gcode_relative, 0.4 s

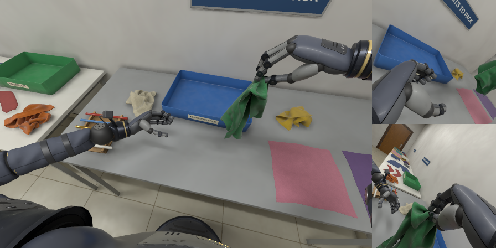R 448 -113 431, 22 53 -82, 31 76 57, 0, tips 15 44 122, 22 57 125, 4 56 124, -13 53 121, -28 55 109. L 448 142 191, -4 -97 -26, -100 4 0, 59, tips 15 -10 124, 21 -84 125, 4 -84 125, -13 -84 122, -28 -87 109. Base. Head 10 52. Camera 124 13 642, 60 11 -79, 17 -98 0

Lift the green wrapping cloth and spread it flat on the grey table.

T1 G91 G1 X0.1 Y0.5 Z-0.6 A0.0 B0.0 C-0.7 S0.0
T2 G91 G1 X0.9 Y-2.4 Z-0.5 A-0.3 B0.2 C-0.3 S59.7
